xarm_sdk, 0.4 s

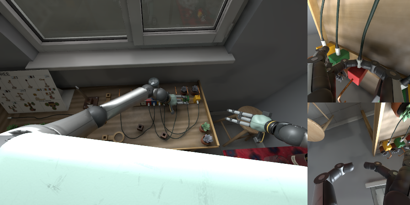R 428 -463 937, 62 12 -77, -3 99 13, 21, tips 0 -20 129, 23 102 129, 0 19 130, -23 103 129. L 538 -105 804, 27 -51 -82, -13 82 -55, 5, tips 0 14 129, 23 -78 145, 0 -9 131, -23 -77 145. Base. Camera 116 4 1556, 48 6 -87, 12 -99 0
right.set_servo_cartesian([428.4, -463.3, 936.6, 170.5, 38.5, 175.8])
right.set_gripper_position(144)
right.move_thumb(0.0, -20.2, 128.6)
right.move_index(23.0, 102.3, 129.1)
right.move_middle(0.0, 18.8, 130.3)
right.move_ring(-23.0, 102.7, 128.9)
left.set_servo_cartesian([538.5, -105.4, 803.8, -145.9, 8.8, -165.0])
left.set_gripper_position(35)
left.move_thumb(0.0, 13.6, 129.0)
left.move_index(23.0, -77.8, 145.0)
left.move_middle(0.0, -9.2, 131.5)
left.move_ring(-23.0, -77.4, 145.0)
base.move(0.0, 0.0, 0.0)

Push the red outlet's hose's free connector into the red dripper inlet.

right.set_servo_cartesian([429.5, -463.0, 936.2, 170.5, 38.5, 175.9])
right.move_thumb(0.0, -20.0, 128.5)
right.move_index(23.0, 102.3, 129.0)
right.move_middle(0.0, 18.7, 130.3)
right.move_ring(-23.0, 102.7, 129.2)
left.set_servo_cartesian([548.6, -101.2, 805.8, -145.7, 9.1, -164.7])
left.set_gripper_position(0)
left.move_thumb(0.0, -5.4, 115.1)
left.move_index(23.0, -77.9, 144.9)
left.move_middle(0.0, 19.8, 105.5)
left.move_ring(-23.0, -77.5, 145.0)
base.move(0.1, 0.0, 0.0)
